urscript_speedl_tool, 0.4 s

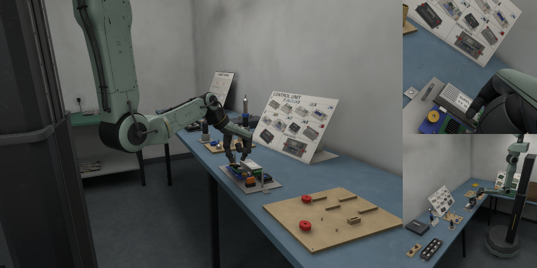R 126 378 960, 2 100 0, 96 -2 29, 13, tips 20 33 149, 20 78 150, 8 52 85, -13 49 76. Base. Camera 1255, -1 27 96, 100 5 0

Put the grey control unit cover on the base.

speedl(in_tool([-0.005, 0.000, -0.024, 0.00, 0.00, 0.00]), a=5)
rq_move(225)
set_thumb([0.000, 0.000, 0.000])
set_index([0.000, 0.005, 0.002])
set_middle([0.000, 0.000, 0.000])
set_ring([0.000, 0.000, 0.000])
set_base([0.000, 0.000, 0.000])
